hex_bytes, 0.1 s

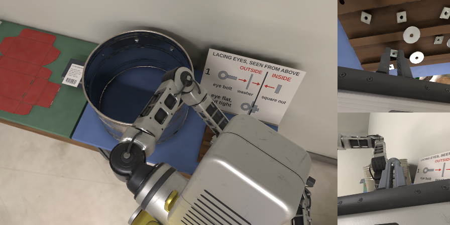R 372 900 242, -60 -50 62, 72 0 69, 6. L 232 1084 292, 2 100 -1, 79 -2 -61, 15. Base. Camera 1117, 1 91 41, 100 -1 0

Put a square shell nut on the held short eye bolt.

800800800800800800FF57FC7FA7197837E172BFFF800800800
